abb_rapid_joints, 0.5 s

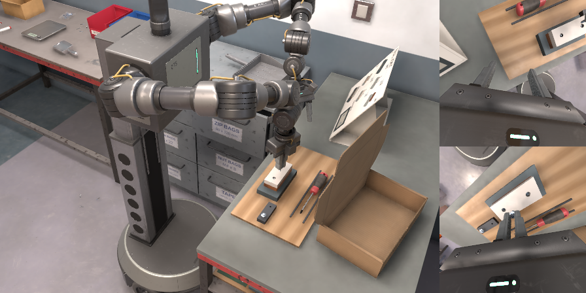R joints 106 0 -115 92 -64 15 -153, 511 -23 122, 0 0 -100, 43 90 0, 9. L joints 105 45 -111 127 -55 -14 -52, 495 206 145, 32 -28 -90, -66 -75 0, 68. Torso joints 776. Base. Camera 813 -1037 1114, -35 66 -66, 88 47 0
T_ROB_R: MoveAbsJ [106.2,0.2,-115.4,91.6,-64.3,15.4,-153.3], vmax, fine, tool0;
T_ROB_R: g_MoveTo 9.5;
T_ROB_L: MoveAbsJ [105.0,44.6,-111.4,127.2,-55.4,-13.8,-52.4], vmax, fine, tool0;
T_ROB_L: g_MoveTo 67.7;
Set_torso [775.9];
Set_base [0.0,0.0,0.0];

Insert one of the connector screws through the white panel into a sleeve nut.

T_ROB_R: MoveAbsJ [106.1,-6.7,-116.9,86.9,-61.7,17.2,-166.7], vmax, fine, tool0;
T_ROB_R: g_MoveTo 7.8;
T_ROB_L: MoveAbsJ [105.0,44.5,-111.4,127.1,-55.4,-13.8,-52.3], vmax, fine, tool0;
Set_base [0.1,0.0,0.0];
